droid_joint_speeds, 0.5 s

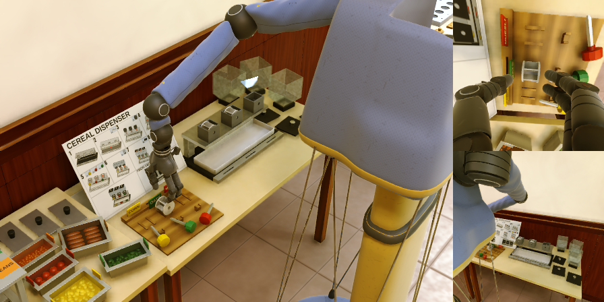R joints 72 -8 -113 74 -65 -14 -4, 639 266 108, 4 0 -100, -100 5 -4, 60, tips 0 -42 176, 15 41 178, -15 40 178. Torso joints 943. Base. Camera -559 1402 1522, 50 -62 -60, -78 -63 1

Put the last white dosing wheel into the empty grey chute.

[-0.05, -0.02, -0.03, -0.07, 0.05, -0.02, -0.04, 0.67, 0.000, 0.011, 0.000, 0.000, -0.011, 0.000, 0.000, -0.012, 0.000, 0.000, 0.000, 0.000, 0.000]
